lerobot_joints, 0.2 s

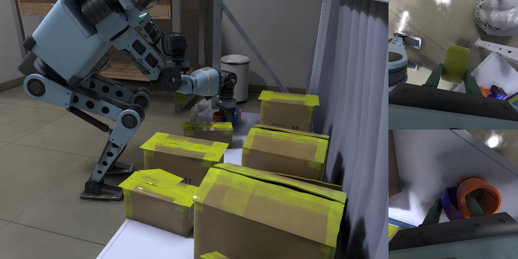R joints 78 -10 -40 56 14 -88 13, 574 5 329, 0 0 -100, -42 91 0, 54. L joints 62 49 -53 139 43 -102 -13, 347 208 451, 0 -1 -100, 99 13 0, 48. Torso joints 111. Base. Camera 465 -1380 899, -2 92 -40, 100 2 0
{"right_j1.pos": 77.8, "right_j2.pos": -9.6, "right_j3.pos": -39.6, "right_j4.pos": 55.9, "right_j5.pos": 13.9, "right_j6.pos": -87.6, "right_j7.pos": 13.4, "right_grip.pos": 49, "left_j1.pos": 61.9, "left_j2.pos": 48.8, "left_j3.pos": -53.0, "left_j4.pos": 138.5, "left_j5.pos": 43.4, "left_j6.pos": -101.8, "left_j7.pos": -13.3, "left_grip.pos": 44, "t1.pos": 111.4, "forward.pos": 0.0, "left.pos": 0.0, "turn_left.pos": 0.0}

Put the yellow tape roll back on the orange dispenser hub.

{"right_j1.pos": 77.6, "right_j2.pos": -9.2, "right_j3.pos": -39.4, "right_j4.pos": 59.4, "right_j5.pos": 14.0, "right_j6.pos": -90.6, "right_j7.pos": 13.8, "right_grip.pos": 49, "left_j1.pos": 61.9, "left_j2.pos": 48.8, "left_j3.pos": -53.0, "left_j4.pos": 138.6, "left_j5.pos": 43.4, "left_j6.pos": -101.9, "left_j7.pos": -13.3, "left_grip.pos": 35, "t1.pos": 111.4, "forward.pos": 0.1, "left.pos": -0.1, "turn_left.pos": 0.0}
